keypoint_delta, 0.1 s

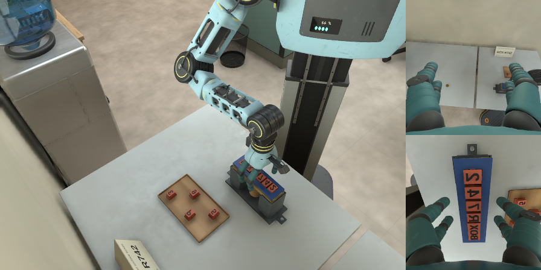R 118 763 506, 0 100 0, -79 0 -61, 75, tips 19 -46 131, 19 45 131, -19 46 131, -19 -45 131. L 385 328 329, -59 61 -53, -68 -1 74, 112, tips 19 66 131, 19 -66 131, -19 -66 131, -19 66 131. Base. Camera 882, -4 75 66, 100 6 0

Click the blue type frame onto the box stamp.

R500483500504501501497500495t500499500i500500500m500500500r500499500 L500500500500500500500500500 B500500500
